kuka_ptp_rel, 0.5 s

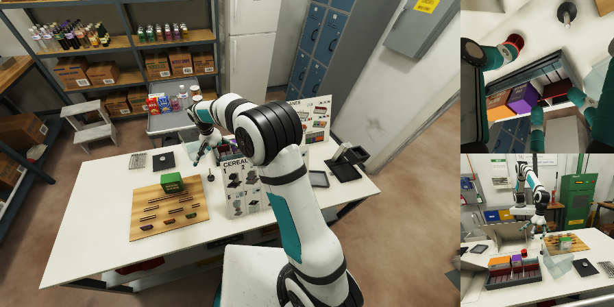R joints -34 38 84 -14 61 19, 588 297 203, 8 -20 -98, 93 38 0, 79, tips 0 -48 147, 113 -37 129, 28 38 146, -28 38 146, -111 -36 131. Torso joints 771. Base. Camera 20 194 854, 65 4 -76, 7 -100 0

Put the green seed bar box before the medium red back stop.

PTP_REL {A1 -11.12, A2 6.06, A3 -7.09, A4 -0.71, A5 4.95, A6 13.61}
GRIP(79.3)
